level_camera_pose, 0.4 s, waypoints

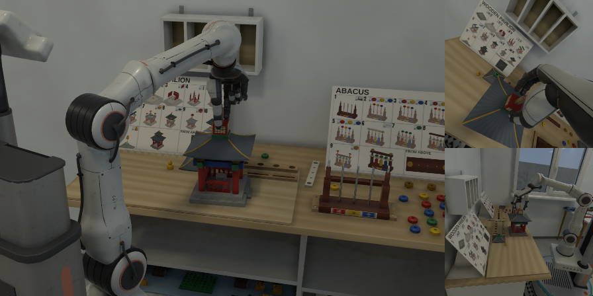R -3 493 1391, 0 100 -1, 14 1 99, 57, tips 21 27 176, 34 106 178, 9 106 178, -14 56 91, -31 56 82. Base. Camera 751, 0 39 92, 100 -1 0
R499623598500600499514501599057t500500500i500500500m500500500r500500500l500500500 B500500500

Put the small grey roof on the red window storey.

R487616606500600499514501599048t500504500i500494500m500495500r500501503l501499502
